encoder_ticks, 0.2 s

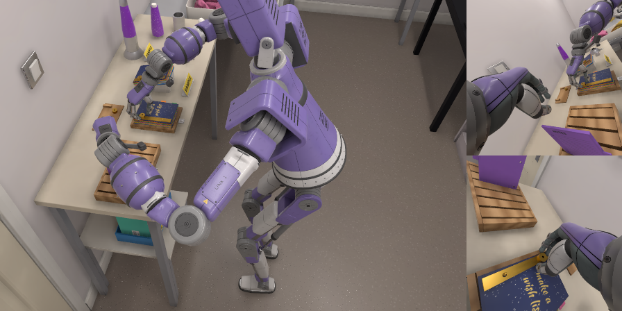R joints 84 49 -81 102 60 -47 18, 518 -127 908, 0 -1 -100, 77 64 -1, 25, tips 15 27 124, 24 67 125, 6 67 125, -10 41 62. L joints 63 56 -40 107 95 -44 -28, 518 127 1056, 24 -39 -89, -47 75 -46, 13, tips 15 -33 124, 24 -61 125, 7 -61 125, -10 -40 66. Torso joints 476. Base. Camera 27 939 2012, 8 -64 -77, -99 -15 2
3009,2610,1122,3208,2736,1508,2247,25,15,27,124,24,67,125,6,67,125,-10,41,62,2770,2685,1588,3270,3129,1543,1725,13,15,-33,124,24,-61,125,7,-61,125,-10,-40,66,476,0,0,2048

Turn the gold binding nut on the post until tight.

3033,2596,1116,3112,3017,1526,1825,25,15,27,124,24,66,125,6,67,125,-10,41,65,2770,2685,1588,3270,3129,1542,1725,13,15,-33,124,24,-61,125,6,-60,125,-10,-40,66,476,0,0,2048
